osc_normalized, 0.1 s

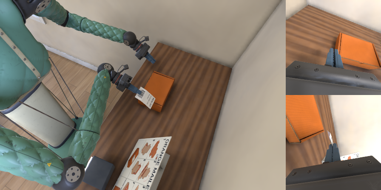R 522 297 1041, 93 6 -38, 37 3 93, 0. L 471 592 989, 83 3 -55, 8 -99 7, 3. Base. Camera 748 -139 1801, -22 48 -85, 88 47 3

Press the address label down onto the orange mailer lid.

[0.020, 0.124, 0.010, 0.000, 0.000, 0.000, 0.98, 0.093, 0.031, 0.005, -0.013, 0.184, -0.026, 1.00, 0.000, 0.000, 0.000]
